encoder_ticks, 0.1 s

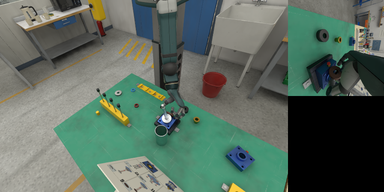R joints -47 89 71 -22 -68, 511 454 62, 66 -10 -74, -12 96 -24, 34, tips 16 13 109, 15 81 110, 6 44 74. Torso joints 937. Base. Camera 854 680 645, -45 -52 -72, -67 73 -11
1508,3056,2851,1803,1277,34,16,13,109,15,81,110,6,44,74,937,0,0,2048

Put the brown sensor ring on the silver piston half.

1509,3056,2850,1803,1276,29,17,18,106,16,76,107,6,44,74,937,0,0,2048
